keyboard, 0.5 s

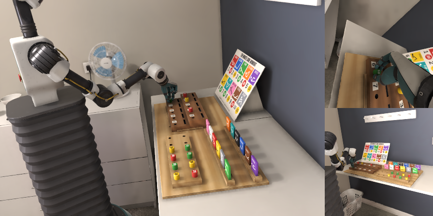R -33 615 1548, 7 100 -4, 45 0 89, 17, tips 15 31 125, 24 62 125, 6 64 126, -10 43 57, -22 41 51. Base. Camera 1574, -5 39 92, 99 12 0

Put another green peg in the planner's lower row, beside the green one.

> d4 r53 s28 z14 thumb 0 -6 -1 index 0 5 0 middle 0 4 -1 ring 0 -4 7 little 0 -2 5
